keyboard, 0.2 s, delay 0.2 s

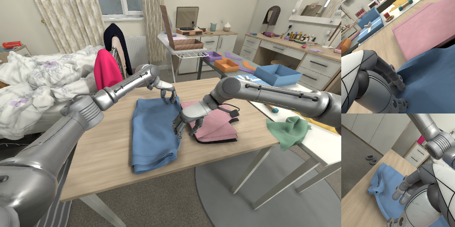R 62 420 363, -20 98 -5, -95 -20 -26, 34, tips 14 25 134, 25 76 135, 6 76 135, -12 76 132. L -8 476 670, 9 100 -1, -95 9 -30, 14, tips 16 -36 134, 25 -66 136, 6 -66 135, -11 -66 132. Base. Camera 1258, 0 65 76, 100 0 0

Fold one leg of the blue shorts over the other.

-
